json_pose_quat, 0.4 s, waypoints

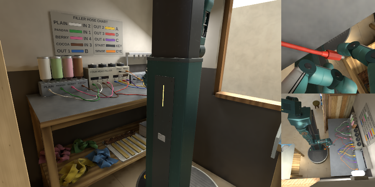R 45 270 11, 14 -26 -95, 46 -84 30, 35, tips 0 29 106, 21 12 152, -20 12 152. Base. Camera -713 -465 298, 63 73 -25, 76 -65 1
{"arm": {"position": [0.045, 0.270, 0.011], "rotation": [0.148, 0.957, 0.246, 0.037], "gripper": 0.035, "thumb": [0.000, 0.029, 0.106], "index": [0.021, 0.012, 0.152], "middle": [-0.020, 0.012, 0.152]}, "base": [0.000, 0.000, 0.000]}

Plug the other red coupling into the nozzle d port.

{"arm": {"position": [0.044, 0.269, 0.003], "rotation": [0.146, 0.957, 0.246, 0.037], "gripper": 0.034, "index": [0.021, 0.012, 0.151], "middle": [-0.021, 0.012, 0.152]}}
